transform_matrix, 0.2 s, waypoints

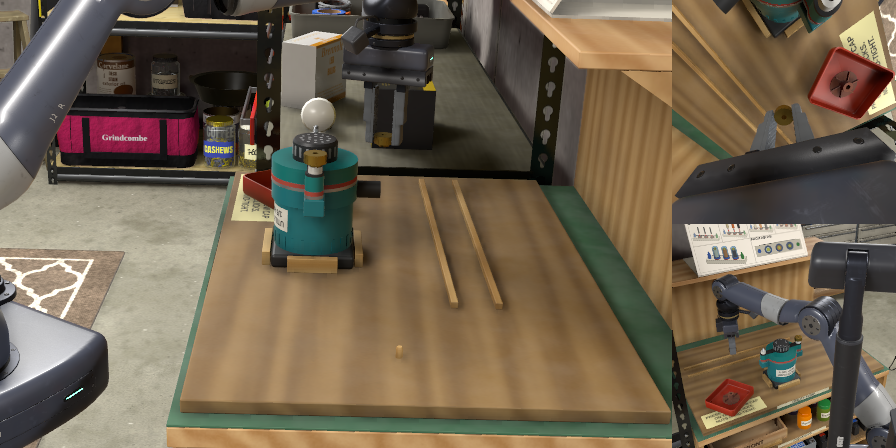R 353 495 133, 0 -1 -100, -96 -27 0, 25. Camera 1040 -715 525, -50 79 -35, 84 54 3
matrix: 0.273 -0.962 0.000 0.353 -0.962 -0.273 -0.008 0.495 0.008 0.002 -1.000 0.133; gripper: 0.025

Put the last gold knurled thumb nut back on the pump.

matrix: 0.660 -0.751 -0.002 0.350 -0.751 -0.660 -0.010 0.488 0.007 0.008 -1.000 0.173; gripper: 0.019
